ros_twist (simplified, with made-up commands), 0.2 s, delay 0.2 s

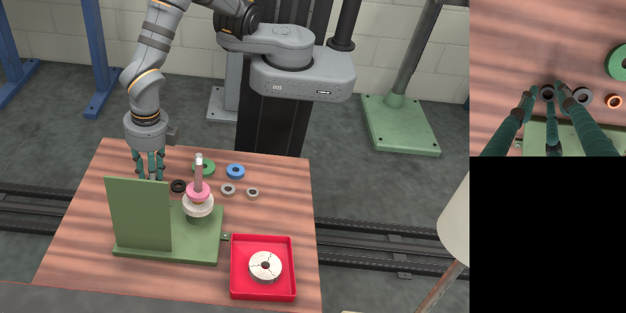R 423 -326 742, -1 0 -100, -78 63 1, 37. Base. Camera 1136 -118 1499, -74 0 -67, -7 99 8

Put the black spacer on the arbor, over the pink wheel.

twist: {linear: {x: 0.000, y: -0.001, z: 0.031}, angular: {x: 0.00, y: 0.00, z: 0.00}}
gripper: {position: 0.022}
cmd_vel: {linear: {x: 0.000, y: 0.000}, angular: {z: 0.00}}
